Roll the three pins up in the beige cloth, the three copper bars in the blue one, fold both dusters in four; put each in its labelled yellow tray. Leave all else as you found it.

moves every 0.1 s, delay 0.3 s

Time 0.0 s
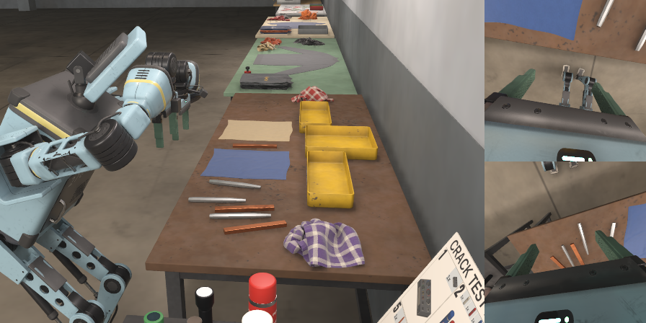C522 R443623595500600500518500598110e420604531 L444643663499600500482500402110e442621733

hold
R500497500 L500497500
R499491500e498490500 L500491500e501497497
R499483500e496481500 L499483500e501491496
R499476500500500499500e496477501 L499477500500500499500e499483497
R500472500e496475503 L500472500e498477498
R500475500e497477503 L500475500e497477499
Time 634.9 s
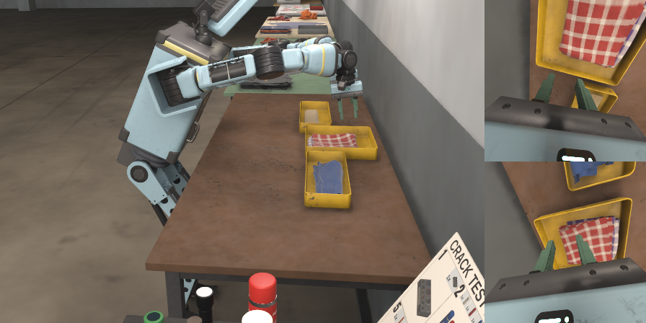C522 R595640701514599499402514512041e519582668 L601641752514599498402514512044e537596805

R461492483501500504505 L465491523500500503505
R461492484501500504500 L465491523500500504500e493495535
R460491484500500503506 L464491523501500504506
R460491483500500503500 L464490523501500503500
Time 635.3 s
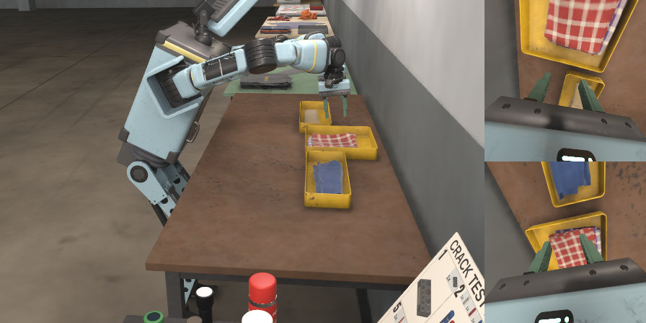C522 R581637695511599498401511512055e512574654 L589638760511599499401511512055e536595822

R460491483500500504506 L464490523500500503506
R461491483500500504500 L465490523500500504500
R461491484501500504506 L465491523501500504506
R460491484501500504500 L465491523501500503500e486495527
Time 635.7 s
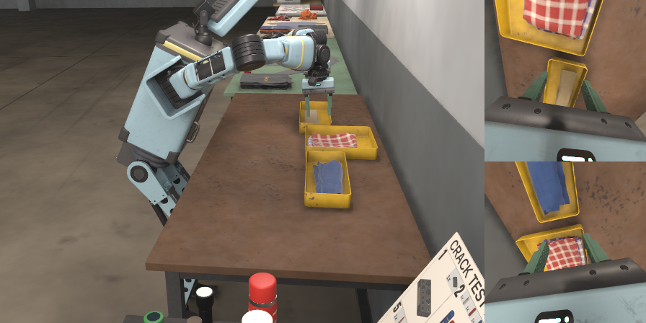C522 R564633688507600499401507512066e501569640 L574634770507600499401507511066e533593838

R462491484500500503500e475508474 L466491522500500503500e485495526
R469493487500500502500 L472493518500500503500e488497520
R478497490500500502500 L480496513501500503500
R489497495500500502500 L490496506
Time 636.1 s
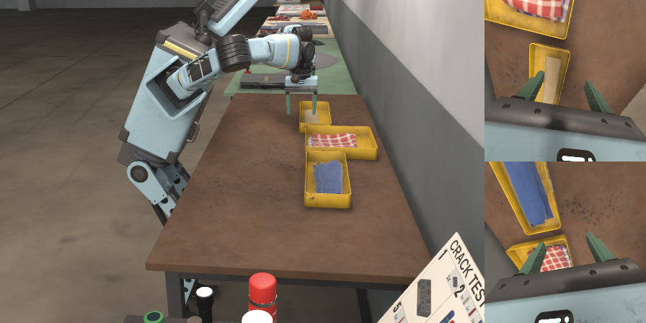C522 R549630682503600500401503512078e490568629 L560630779503600500401503511078e527592850

R497499498500500501503 L497499502500500501503
hold
hold
hold
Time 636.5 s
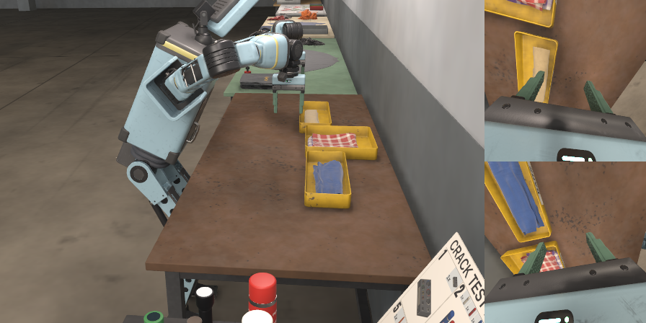C522 R537627677500600500401500512078e483571622 L549627786500600500401500511078e523591856

hold
hold
hold
hold
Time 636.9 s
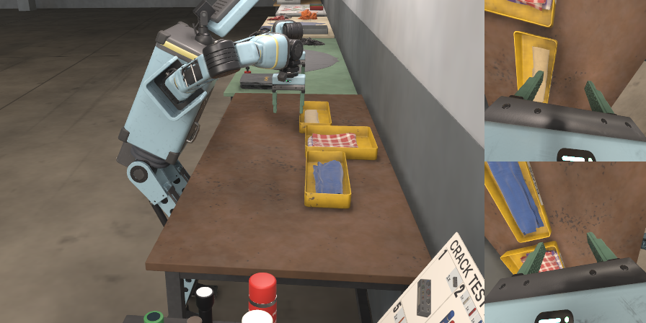C522 R537627676500600500401500512081e483571622 L549627786500600500401500511081e523591857

hold
hold
hold
hold
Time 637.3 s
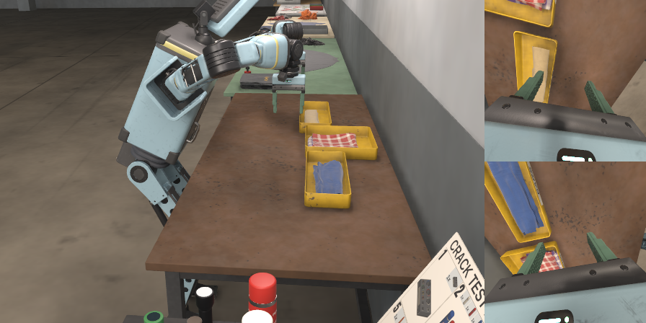C522 R537627676500600500401500512081e483571622 L549627786500600500401500511081e523591857

hold
hold
hold
hold
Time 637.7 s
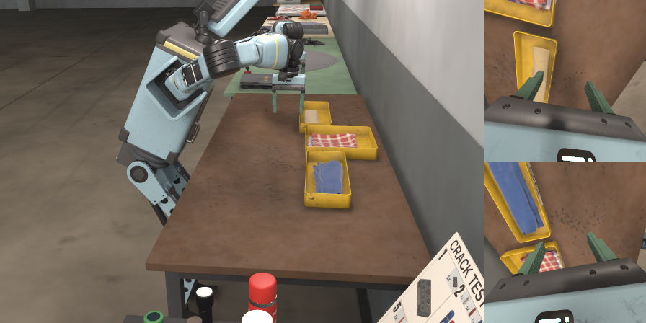C522 R537627676500600500401500512081e483571622 L549627786500600500401500511081e523591857

done
